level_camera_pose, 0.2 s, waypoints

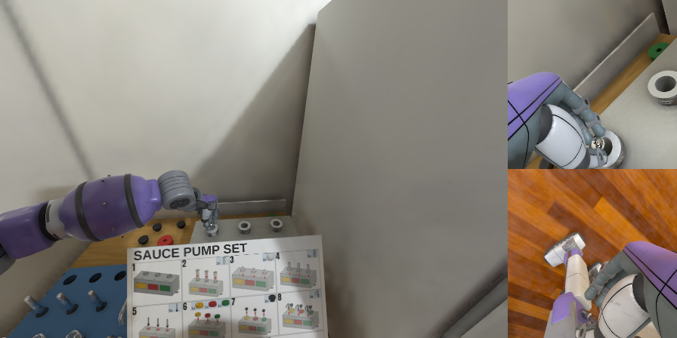R 188 863 -243, -28 50 82, -23 79 -57, 30, tips 15 25 124, 21 69 125, 4 69 126, -12 70 122. L -142 409 420, 0 100 0, -18 0 -98, 12, tips 14 -31 125, 24 -59 126, 6 -58 125, -11 -43 55. Base. Camera 1354, 0 45 89, 100 0 0
R547716189472550582477579443030t500500500i500500500m500500500r500500500 L464602355500600500482500402012t500500500i500500500m500500500r500500500 B500500500

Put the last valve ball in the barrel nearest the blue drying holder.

L463597354500600500482500402024t500508500i500491500m500490500r500502504
